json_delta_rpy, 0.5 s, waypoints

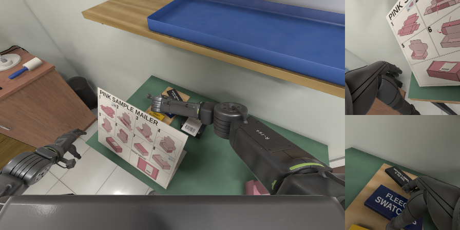R 597 38 820, 22 22 -95, 71 -70 0, 78, tips 13 -6 104, 18 85 106, 4 85 106, -10 85 102, -23 84 88. L 328 383 906, 17 2 -99, -98 -8 -17, 81, tips 13 11 103, 18 -89 104, 3 -90 105, -10 -90 102, -23 -86 87. Base. Head 0 56. Camera 124 3 1438, 56 0 -83, 0 -100 0

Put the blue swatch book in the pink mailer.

{"right": {"position": {"x": -1.0, "y": 0.0, "z": -11.8}, "rotation": {"roll": 0.0, "pitch": -0.4, "yaw": 0.4}, "grip": 0.96, "thumb": {"thumb_x": 0.0, "thumb_y": 3.0, "thumb_z": 0.0}, "index": {"index_x": 0.0, "index_y": -1.5, "index_z": 0.1}, "middle": {"middle_x": 0.0, "middle_y": -1.9, "middle_z": 0.0}, "ring": {"ring_x": 0.0, "ring_y": -2.9, "ring_z": 0.0}, "little": {"little_x": 0.0, "little_y": -1.9, "little_z": 1.0}}, "left": {"position": {"x": -0.1, "y": -0.3, "z": 0.1}, "rotation": {"roll": 0.1, "pitch": 0.0, "yaw": 0.0}, "thumb": {"thumb_x": 0.1, "thumb_y": 0.3, "thumb_z": -0.1}, "index": {"index_x": 0.0, "index_y": 0.5, "index_z": 0.5}, "middle": {"middle_x": 0.0, "middle_y": -0.1, "middle_z": 0.0}, "little": {"little_x": -0.5, "little_y": -2.2, "little_z": -1.2}}, "base": {"forward": -0.1, "left": 0.0, "turn_left": 0.0}}
